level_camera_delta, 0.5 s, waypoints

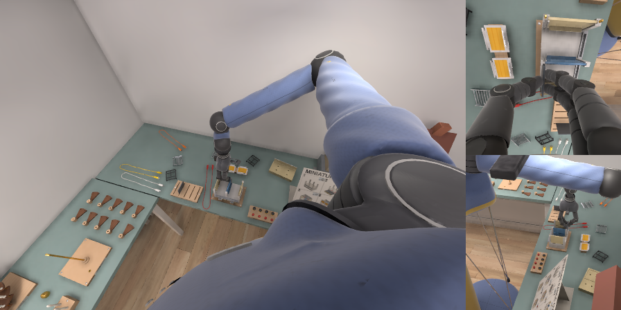R -46 813 477, 0 100 -5, -28 -4 -96, 0, tips 0 -11 176, 15 10 178, -15 10 178. Base. Camera 937, 0 79 61, 100 0 0

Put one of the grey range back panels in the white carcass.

R501515500500500500500t500511495i500491496m500492497 B500500500
